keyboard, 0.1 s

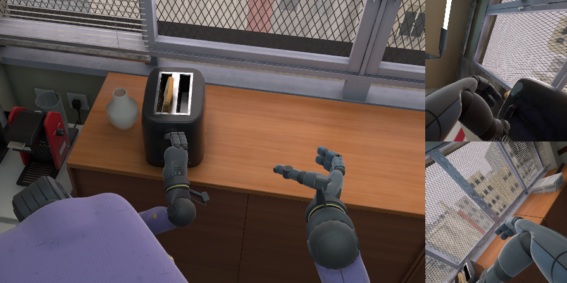R 175 688 571, -55 25 80, 84 21 51, 83, tips 17 -11 104, 26 92 107, 7 92 107. L -88 1006 889, -34 36 87, -12 90 -42, 37, tips 16 -14 106, 26 -66 107, 7 -66 107. Camera 1176, 1 74 67, 100 -2 0

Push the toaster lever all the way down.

L> r1 w5 q1 l4 x1
